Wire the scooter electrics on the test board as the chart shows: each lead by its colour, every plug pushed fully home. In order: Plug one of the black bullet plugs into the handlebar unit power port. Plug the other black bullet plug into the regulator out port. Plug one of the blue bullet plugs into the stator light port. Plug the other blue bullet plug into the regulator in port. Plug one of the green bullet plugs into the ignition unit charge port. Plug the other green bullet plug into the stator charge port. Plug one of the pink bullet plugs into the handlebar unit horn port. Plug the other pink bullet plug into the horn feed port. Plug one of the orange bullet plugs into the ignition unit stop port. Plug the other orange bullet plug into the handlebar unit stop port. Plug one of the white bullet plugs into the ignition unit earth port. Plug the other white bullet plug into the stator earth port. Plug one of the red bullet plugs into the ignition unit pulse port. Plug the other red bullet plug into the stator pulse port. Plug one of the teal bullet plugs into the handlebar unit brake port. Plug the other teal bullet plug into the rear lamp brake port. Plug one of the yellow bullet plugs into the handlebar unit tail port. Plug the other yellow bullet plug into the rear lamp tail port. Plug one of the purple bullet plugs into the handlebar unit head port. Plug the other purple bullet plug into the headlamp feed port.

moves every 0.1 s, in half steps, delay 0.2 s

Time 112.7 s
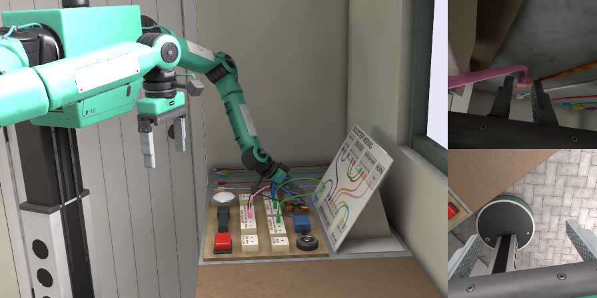C516 R466573508500600500458500409110e395532451 L558666695573566519475500597024e490556735

hold
L498500500
hold
hold
hold
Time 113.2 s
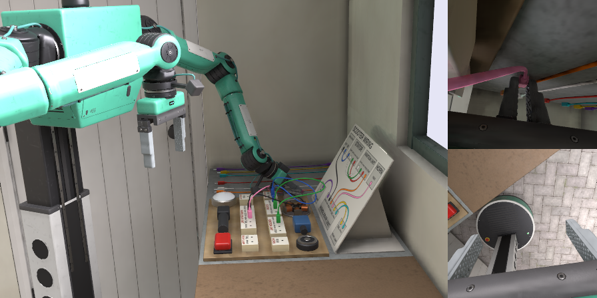C516 R466573508500600500458500409110e395532451 L557666695573565519475500597011e490556735

L496492499
L493482498
L492462492499500502500
L489444482496500507500
L486426470491500513500
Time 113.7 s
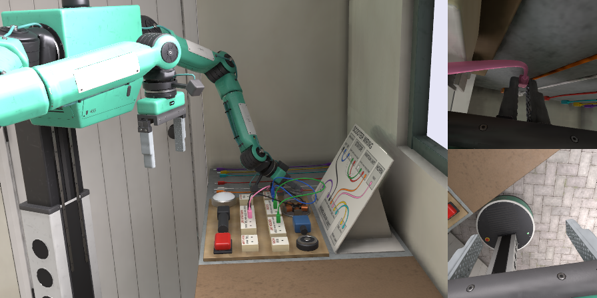C516 R466573508500600500458500409110e395532451 L557664695573565519475500597011e490555735

L483412457488498519500
L484402444484496527500
L484398438483496531500
L483396434481496532500
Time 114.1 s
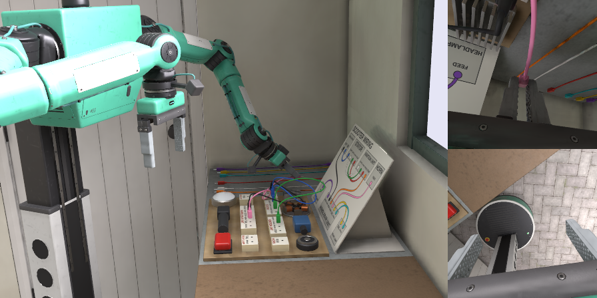C516 R466573508500600500458500409110e395532451 L554644685563577514473505596011e488542742

L483396432481496532500
L482406428482496534500
L480420421482496534500
L478442406482496534500
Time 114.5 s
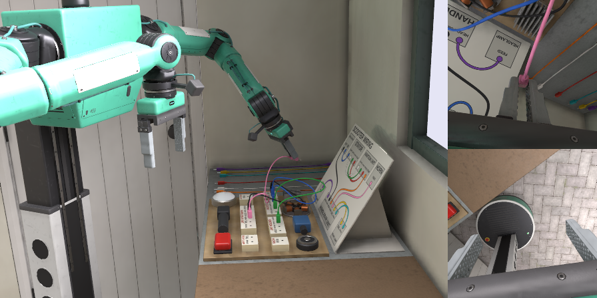C516 R466573508500600500458500409110e395532451 L550623671543590504468510594011e488534743

L478462396484494533500e553520456
L476482388484494533500e561532441
L474492383484494533500
L472498379484494535500
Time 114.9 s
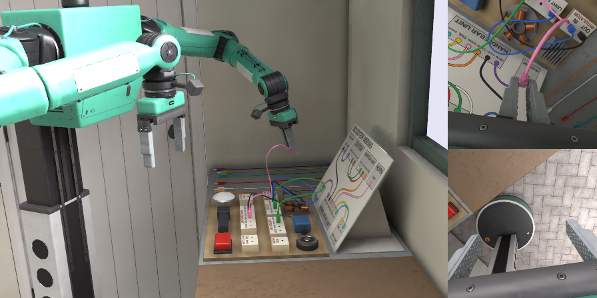C516 R466573508500600500458500409110e395532451 L546614649520598494462514591011e498537735

L470498380486496533500
L470498382486496533500
L472498381486494533500
L473504383486494534500e543536411
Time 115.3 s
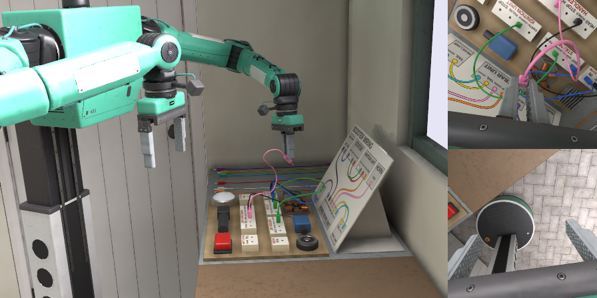C516 R466573508500600500458500409110e395532451 L540614623495598483455513588011e510547719

L474514389486494534500
L477532401486494534500
L478552415486496534500
L482574430487496532500
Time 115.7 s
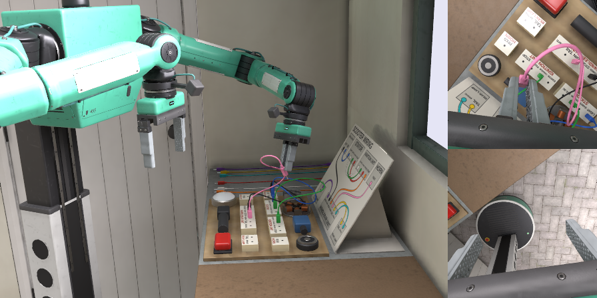C516 R466573508500600500458500409110e395532451 L536617602474593474449509585011e516553705

L486590444489496530500
L487596458490496527500
L490590469493496520500
L493572481495498512500
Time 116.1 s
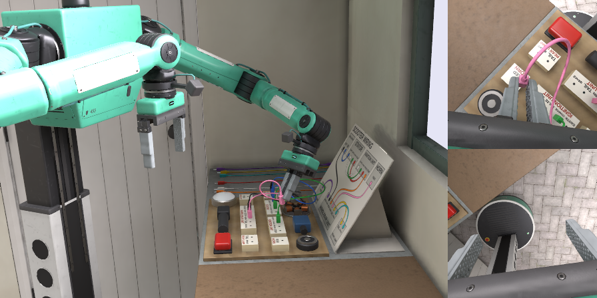C516 R466573508500600500458500409110e395532451 L532636586451580465444502583011e516570685

L496554491498498507500e493524463
L498536499
L499522502
hold
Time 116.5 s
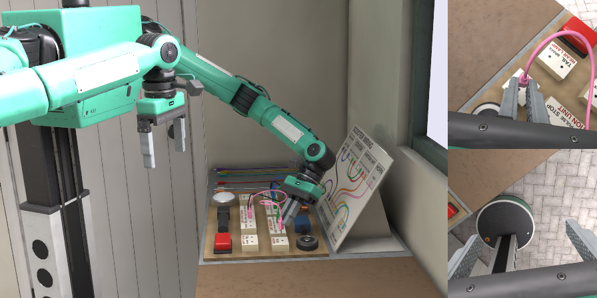C516 R466573508500600500458500409110e395532451 L531648583446575463443500582011e513576678

hold
hold
hold
hold
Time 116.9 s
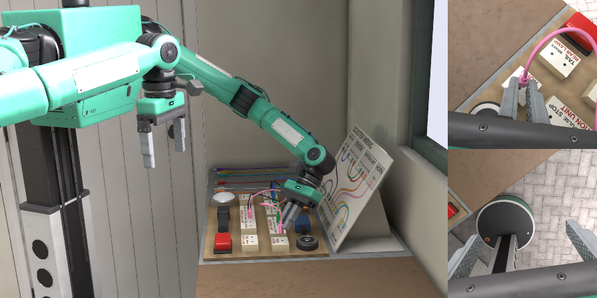C516 R466573508500600500458500409110e395532451 L531650583446576463443500582011e513577677

L499498502
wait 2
L499500502
L498506500
L496508499
L496510499
L498510500
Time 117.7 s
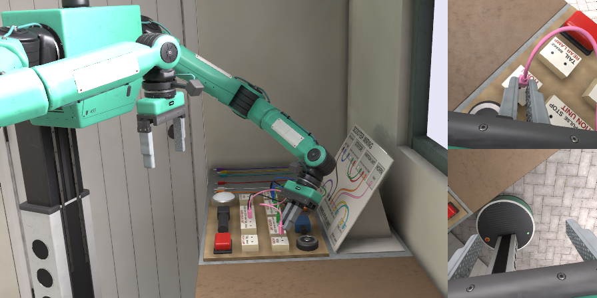C516 R466573508500600500458500409110e395532451 L531652583446575463443500582011e513577677

L498510500
L498510500
L498514500
L498518500
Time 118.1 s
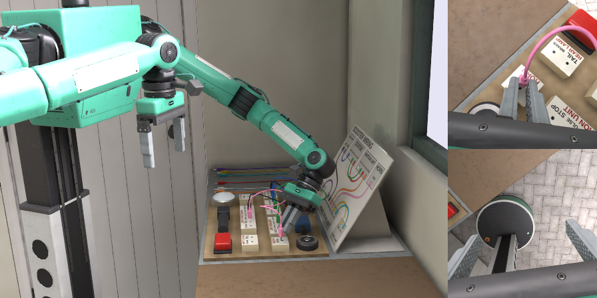C516 R466573508500600500458500409110e395532451 L531653583446575462443500582011e512578676

L500500500
L498500500501500498500
L498500500
hold
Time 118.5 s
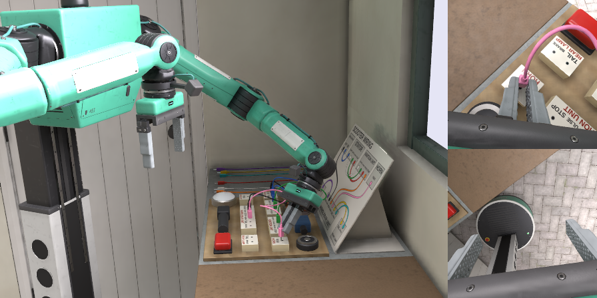C516 R466573508500600500458500409110e395532451 L531653583446575463443500582011e512578675

hold
hold
L496498501
L496496501
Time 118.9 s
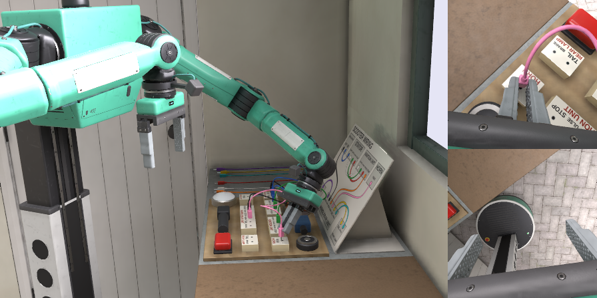C516 R466573508500600500458500409110e395532451 L531653583446575462443500582011e512578676

hold
L499496502
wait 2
L500496502499500502500
L503494503495500505500
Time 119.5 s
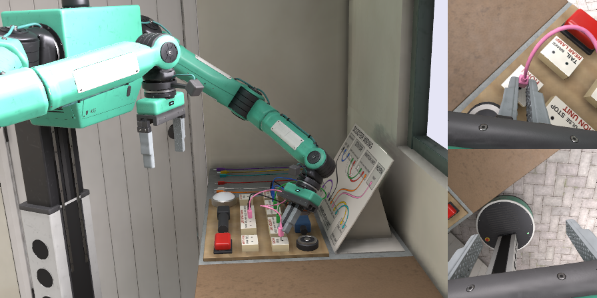C516 R466573508500600500458500409110e395532451 L531652583446575463443500582011e512578676

L505494503492500510500
L505496505491500513500
hold
L499498504499498502500
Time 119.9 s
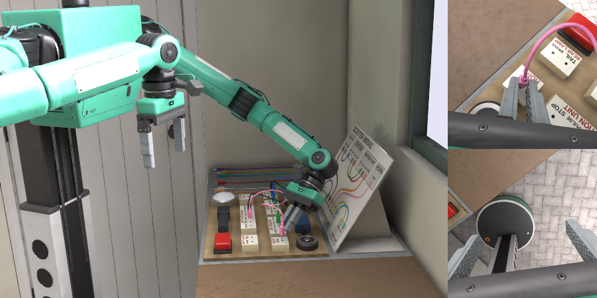C516 R466573508500600500458500409110e395532451 L532652583441570459443500582011e512579675

L499498502
hold
hold
L499504502
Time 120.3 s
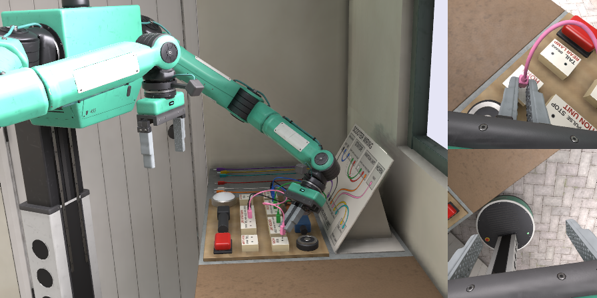C516 R466573508500600500458500409110e395532451 L533652583441569458443500582011e512579675

L499508502
L499510502
L498508500
L498510500
L498512500
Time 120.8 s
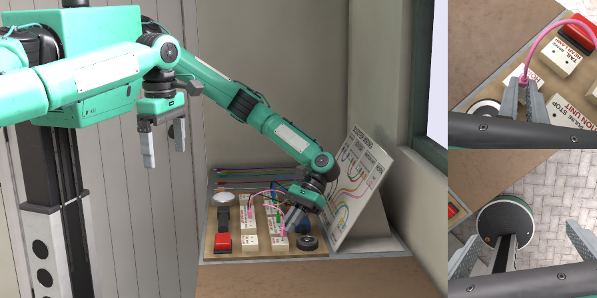C516 R466573508500600500458500409110e395532451 L533654584440569458443500582011e511580674

L498514500
L498514500
L498518500
L500498500500500500500
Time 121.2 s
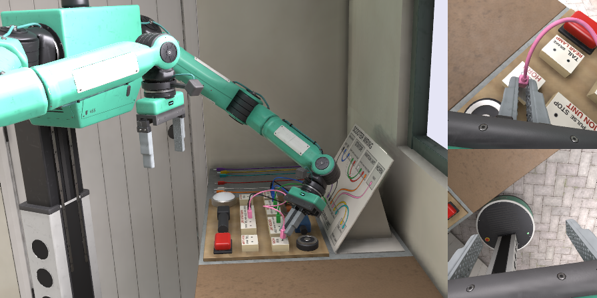C516 R466573508500600500458500409110e395532451 L533655584440568458443500582011e511581672

L498498500
L498498500500500498500
hold
hold
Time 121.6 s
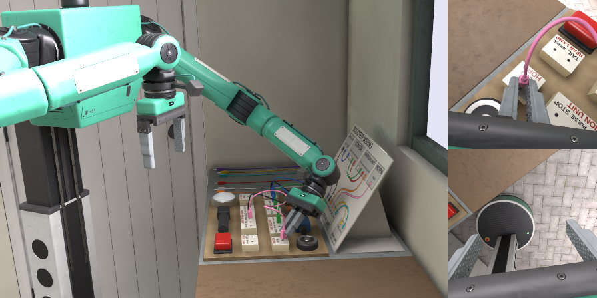C516 R466573508500600500458500409110e395532451 L533655583439568459443499582011e511581672

hold
L498496500
L498494500500500500500
hold
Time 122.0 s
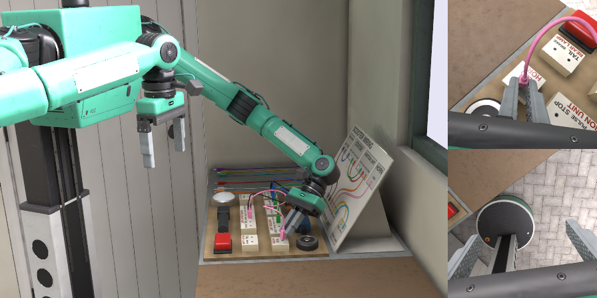C516 R466573508500600500458500409110e395532451 L533655584440569458443500582011e511581673

hold
hold
L498494500502500493500
L498494499507500488500
L498494500
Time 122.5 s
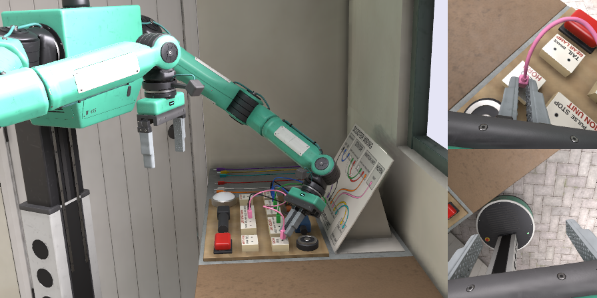C516 R466573508500600500458500409110e395532451 L533655583441569459443500582011e511580674

L498494500500498498500
hold
hold
hold
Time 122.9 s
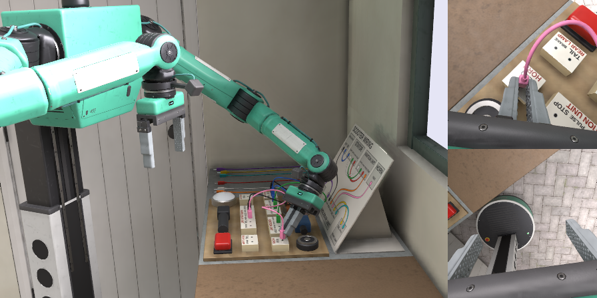C516 R466573508500600500458500409110e395532451 L532655583445574461443500582011e511580675

L500502502
L500506502500500500500
L499510502
L498516500
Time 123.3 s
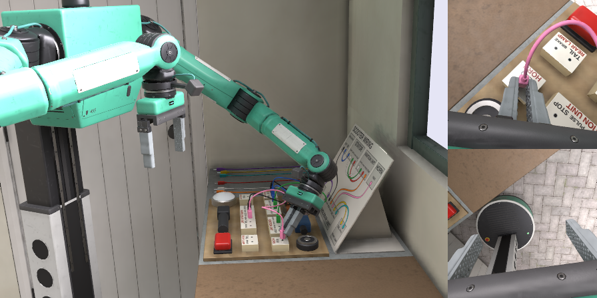C516 R466573508500600500458500409110e395532451 L532655583444573461443500582011e511580674

L498520500
L499522502
L499520502
L500500500500500500500
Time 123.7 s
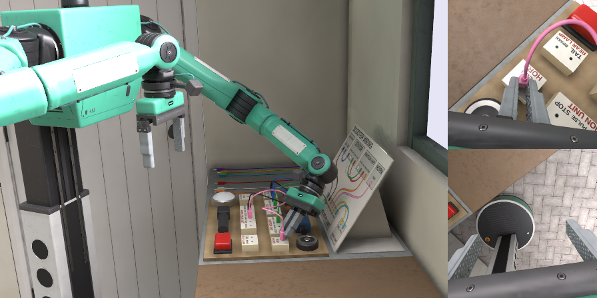C516 R466573508500600500458500409110e395532451 L532656583444573461443500582011e511580673

L498500500501500498500
hold
hold
hold
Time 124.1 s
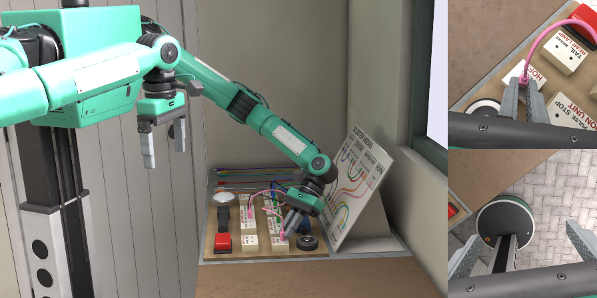C516 R466573508500600500458500409110e395532451 L532656583444573462443499582011e511580673

hold
L499498502
L500496502
hold
hold
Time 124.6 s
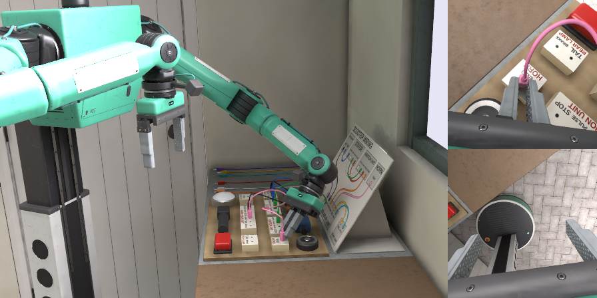C516 R466573508500600500458500409110e395532451 L532656583444574461443500582011e511580674

L499496502500498498514
L499496502500500498507
hold
L498498500
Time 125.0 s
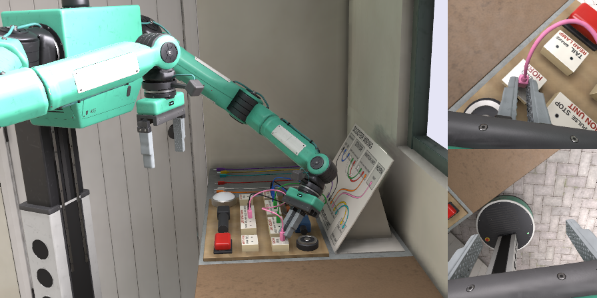C516 R466573508500600500458500409110e395532451 L532656583445574461443500582019e511580674

L500494502
L503488505
L509476510
L516462515
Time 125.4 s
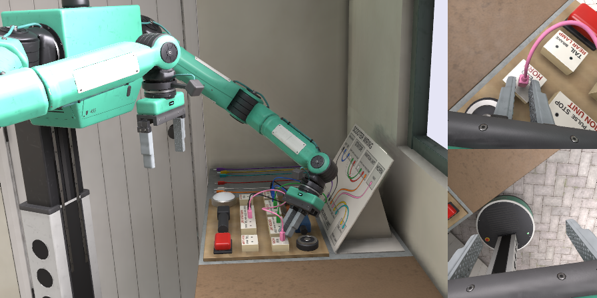C516 R466573508500600500458500409110e395532451 L533655584445574461443500582018e511580674

L519442518
L515422517
L506406517502498501506e519460532
L495396522505494505500e519454541
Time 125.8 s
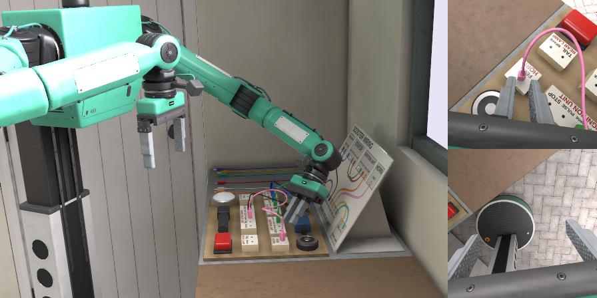C516 R466573508500600500458500409110e395532451 L537643587445574461443501582018e514575680

L486394534513486509500
L476404553522478515500
L469424574534470522500
L462446596544462528500
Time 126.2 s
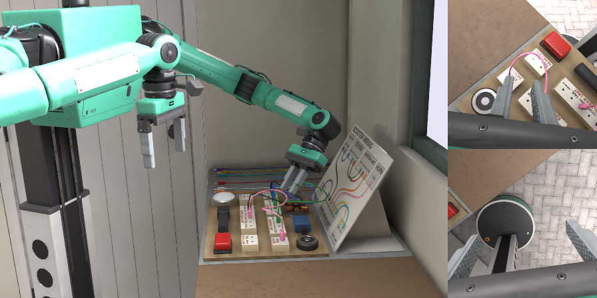C516 R466573508500600500458500409110e395532451 L535622594444574463435489575024e516565692

L460468609551456528500e483456581
L458484618552454528500
L459494622554452528500
L457500624556452527500
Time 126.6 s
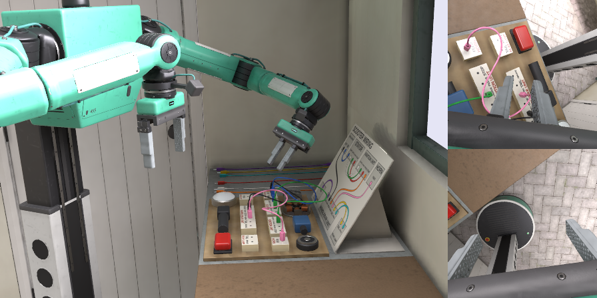C516 R466573508500600500458500409110e395532451 L527613616440575471422453542024e512556710

L457500624558452527500
L457500624560454524500
L457502624559454522500
L457502624561454520500
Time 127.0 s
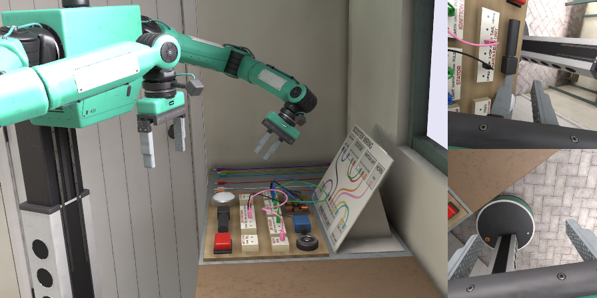C516 R466573508500600500458500409110e395532451 L518613642435573481427432489024e503547727

L460510619560456518500
L461524613558458516500
L464544604557460514500
L468562593554462511500
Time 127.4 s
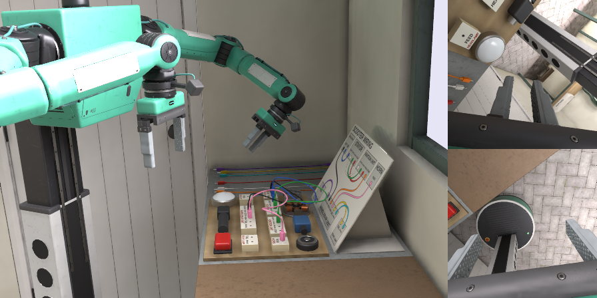C516 R466573508500600500458500409110e395532451 L509616668430570490449440439024e493539739

L470578584552464510500
L469590580551466508500e501514496
L468592576551468508500
L470590569547470505500
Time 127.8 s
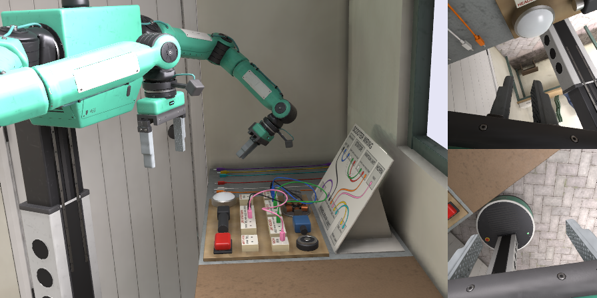C516 R466573508500600500458500409110e395532451 L504630685426567496471464411024e490539741

L468584560540474502500
L470570545529482501500
L474552529519490501500
L481532513510496499500
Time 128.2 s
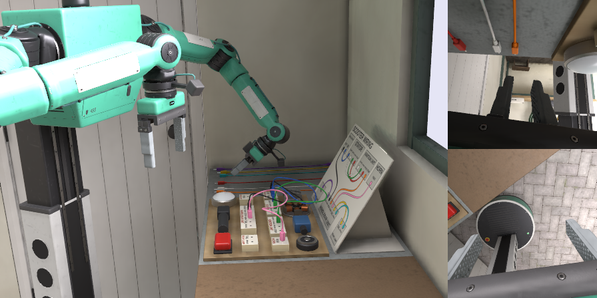C516 R466573508500600500458500409110e395532451 L497651700423564503493496400024e491546739

L486516503504498499500
hold
hold
hold
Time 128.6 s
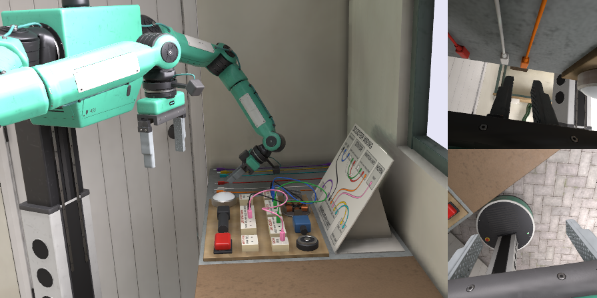C516 R466573508500600500458500409110e395532451 L494655702423564504496501400024e491548738

hold
hold
L498498499
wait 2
L483512498
L467524498
L457534501
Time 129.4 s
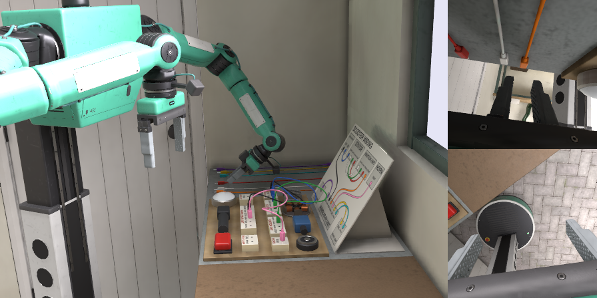C516 R466573508500600500458500409110e395532451 L494656702423564504496500400024e491548738

L459538502
L471530501
L485518500
L494510500
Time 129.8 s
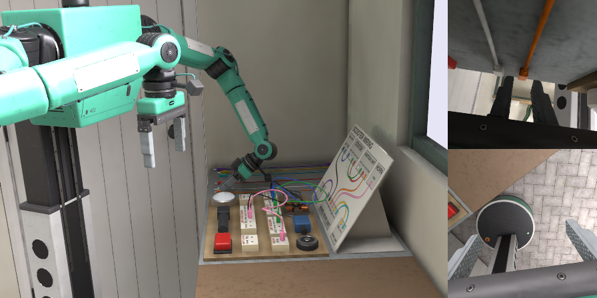C516 R466573508500600500458500409110e395532451 L485664702423564504496500400024e490552737

L496506499
L498504499
L498504500
hold
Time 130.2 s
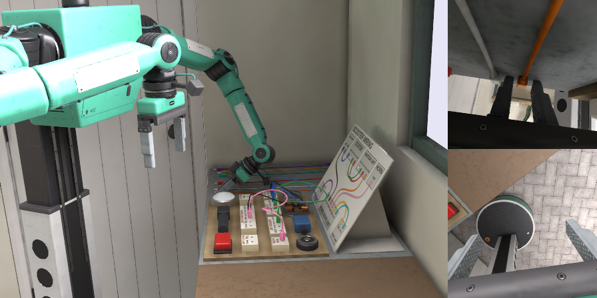C516 R466573508500600500458500409110e395532451 L484666702423564504496500400024e490553736

hold
L498504500500500498476
hold
hold
hold
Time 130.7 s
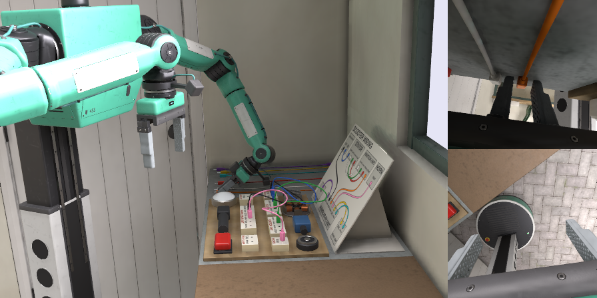C516 R466573508500600500458500409110e395532451 L484666702423564503496500400024e490553736

hold
hold
L500496500
L502484500
L499462496
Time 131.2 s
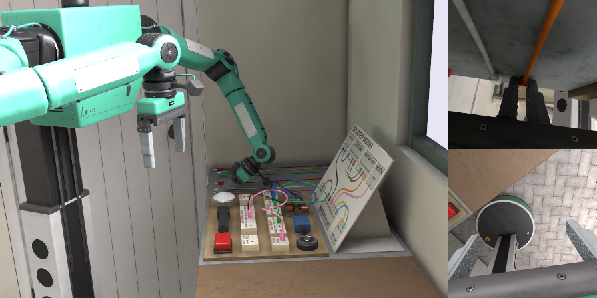C516 R466573508500600500458500409110e395532451 L485666702423564503496500400011e490553736

L494440491
L486418485
L478400479
L468390471
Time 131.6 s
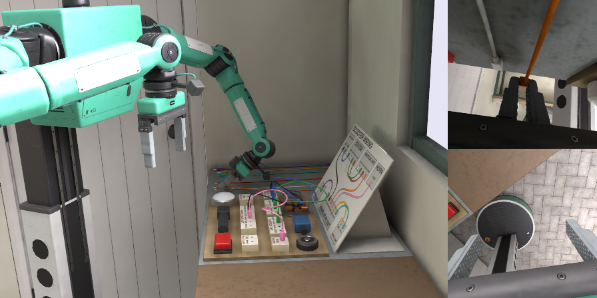C516 R466573508500600500458500409110e395532451 L484657700424564503496500400011e488545741

L461386469
L457382468
L456382466
L458386465501498498500
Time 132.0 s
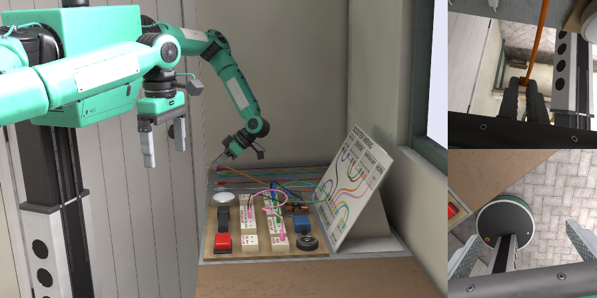C516 R466573508500600500458500409110e395532451 L479636695424565504495500400011e483534747

L465392461500498492500
L483412451500500484500
L503436437500500475500
L528466423500500467500
